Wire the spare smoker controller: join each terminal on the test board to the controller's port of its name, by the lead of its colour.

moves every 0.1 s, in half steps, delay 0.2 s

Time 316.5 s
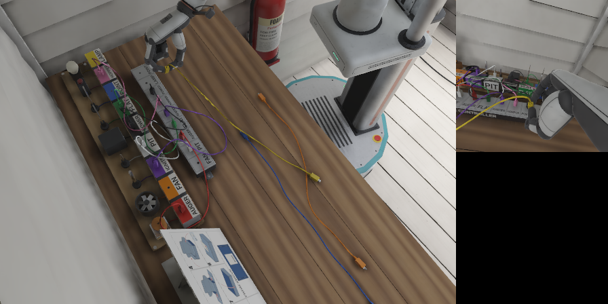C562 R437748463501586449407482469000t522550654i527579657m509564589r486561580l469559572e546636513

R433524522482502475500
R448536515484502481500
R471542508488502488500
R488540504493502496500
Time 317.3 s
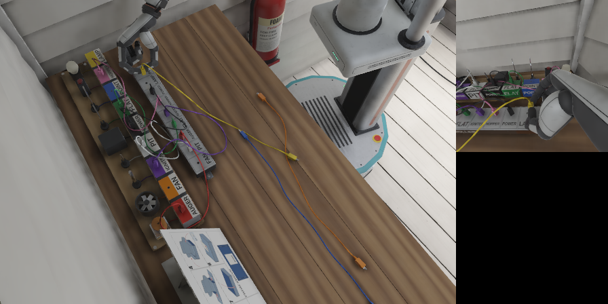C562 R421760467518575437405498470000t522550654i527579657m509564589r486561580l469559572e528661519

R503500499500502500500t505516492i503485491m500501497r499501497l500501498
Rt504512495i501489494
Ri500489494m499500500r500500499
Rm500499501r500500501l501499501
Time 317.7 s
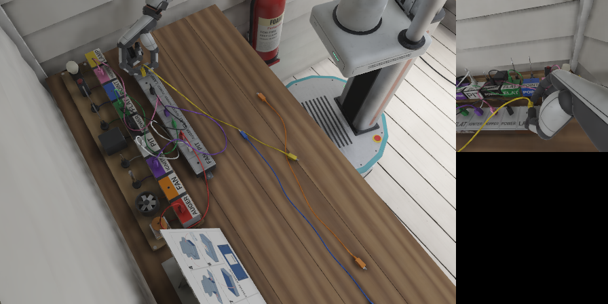C562 R422760467518575436404498471000t524550654i529579657m509565586r485562578l468560571e528661519

hold
hold
hold
hold
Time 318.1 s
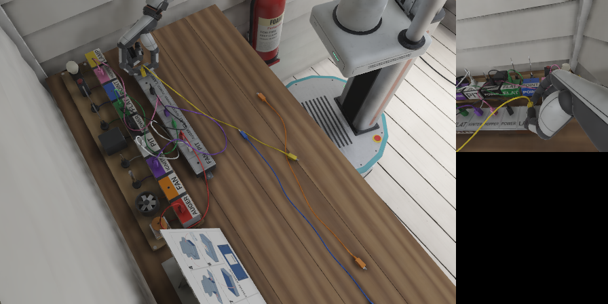C562 R422760467518575436404498471000t523550655i526580657m509564587r486561579l469560571e528661518

Rm500500501
R501498498
R504502490
R507508485
R508516484499500497500
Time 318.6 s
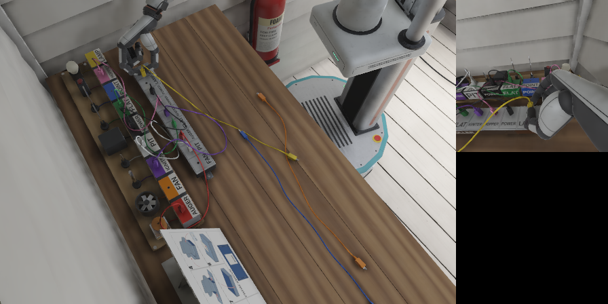C562 R421760467517575436404498471000t523550655i526580657m509564588r486561579l469560571e528661518

R507518485
R504518490
R502512497500500500500
R503510499t502514494i502488494
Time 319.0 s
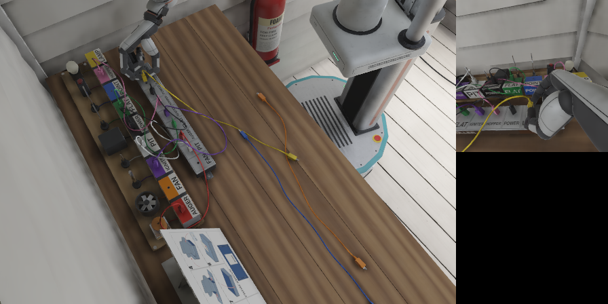C562 R422764464519575436404499471000t524550654i526580657m509564588r486561579l469560571e527663517

R503512499t502517492i503486492
Rt502519491i503484491
Rt502522489i503481489
Rt503524488i503479488
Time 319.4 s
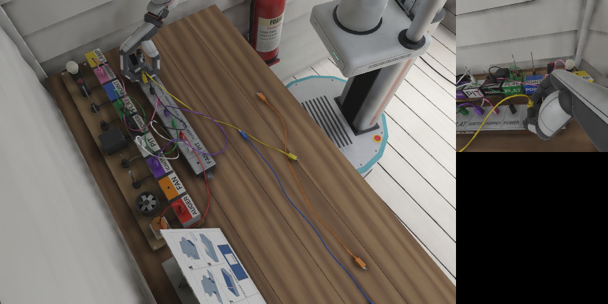C562 R422765464519575436404499471001t525550654i528579656m509564588r486561579l469560571e527663517

Rt503527486i504477486
R502510497
R503514495
R504520493
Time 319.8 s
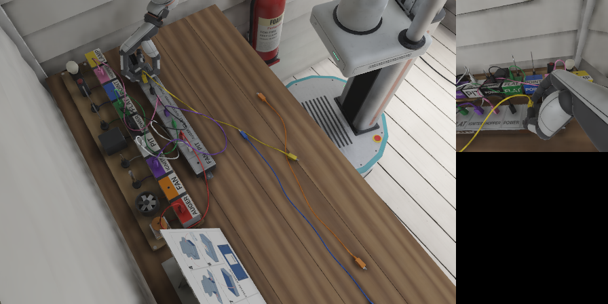C562 R422765464519575436404499471001t525549654i526579656m509564588r486561579l469560571e527663517

R504524493
R504528493
R503526495
R503524495
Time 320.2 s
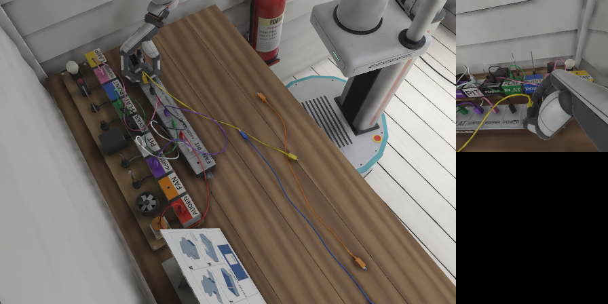C562 R422767464519575436404499471001t525549654i526579656m509564588r486561579l469560571e526664517

hold
hold
R501516494
R502508497
R502500497
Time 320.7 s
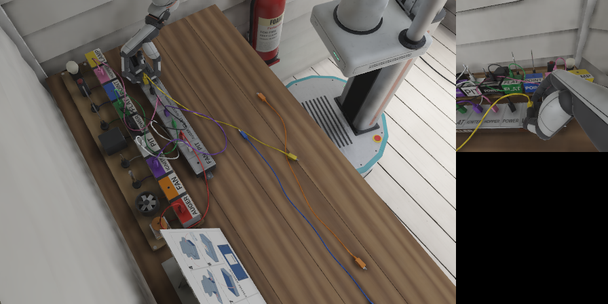C562 R422767464518575437404499471001t526549654i526579656m509564588r486561579l469560571e526664517

R502494497
R501492498
hold
Rt504526485i505476484
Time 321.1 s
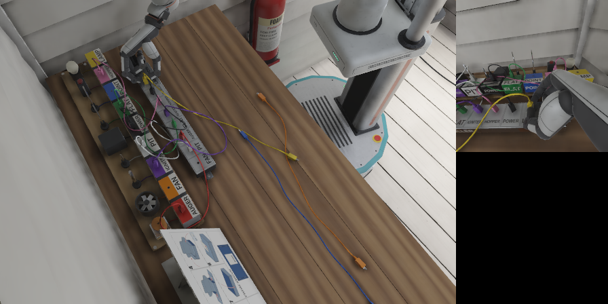C562 R423766464519575436404499471001t524550655i526579656m509564588r486561579l469560571e527664517

hold
R501496498
R499502497
R499508497
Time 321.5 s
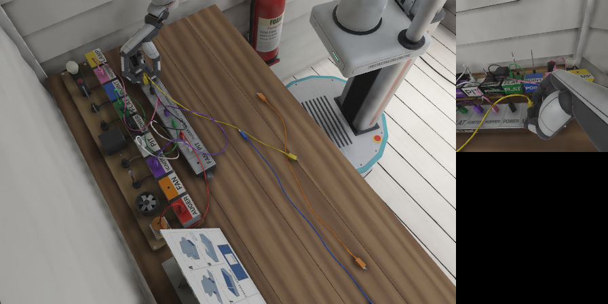C562 R423766464519575436404499471001t524550655i527579657m509564588r486561579l469560571e527664517

R502516497
R502522497
R502522497
hold
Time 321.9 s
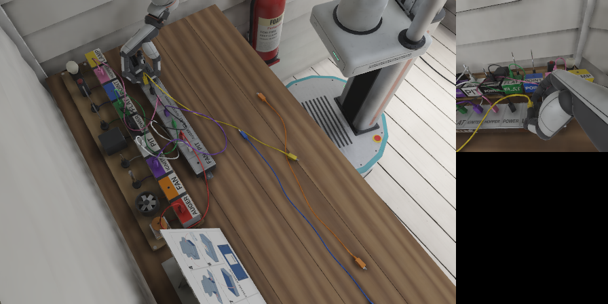C562 R422767464518575436404499471001t525549654i527578656m509564588r486561579l469560571e526665517

hold
R502516497t501514494i501488493
R502512497t499500500i500499500
R502508497499500497500t500499500i501501500
R504502498t500499500i501502500
